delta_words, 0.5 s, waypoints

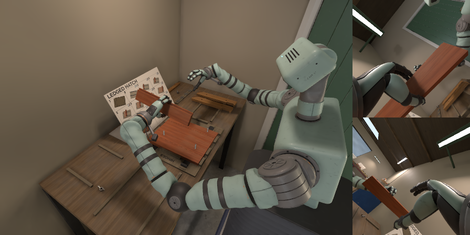R 87 424 841, -64 50 -58, -31 -86 -40, 74, tips 13 -4 104, 18 83 105, 3 83 105. L -37 457 676, 45 51 73, -35 86 -38, 52, tips 13 -7 105, 18 -71 105, 3 -72 105. Base. Camera 713, 1 60 80, 100 -1 0

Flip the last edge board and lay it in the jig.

R left 66 up 52 near 4 tipnear 14 ccw 9 tipleft 13 close 1t500500500i500500500m500500500 L right 11 up 70 away 61 tipaway 17 cw 2 tipright 11 close 15t502465492i499524496m500514497
